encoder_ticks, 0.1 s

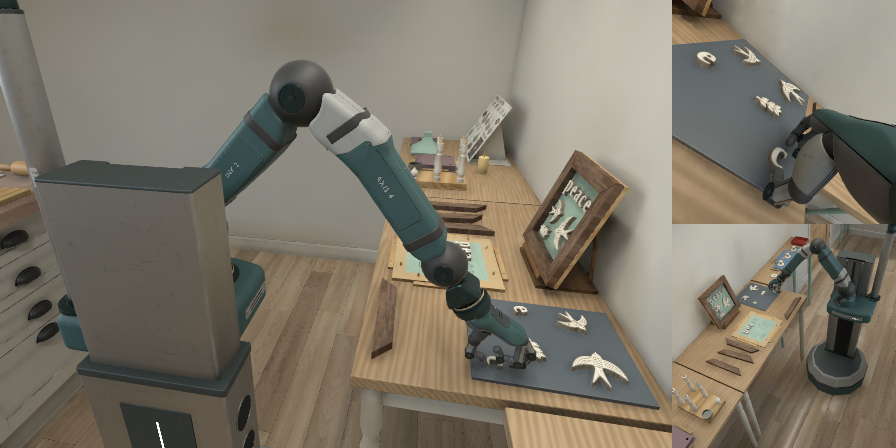R joints 95 34 109 0 3, 29 -577 872, 3 0 -100, -13 -99 0, 24, tips 17 20 106, 16 74 108, 6 43 74. Torso joints 598. Base. Camera -604 -394 1432, 89 16 -42, 18 -98 1
3127,2435,3291,2045,2084,24,17,20,106,16,74,108,6,43,74,598,0,0,2048

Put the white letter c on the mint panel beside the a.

3127,2446,3290,2034,2084,24,16,20,106,16,74,108,6,44,74,598,0,0,2048
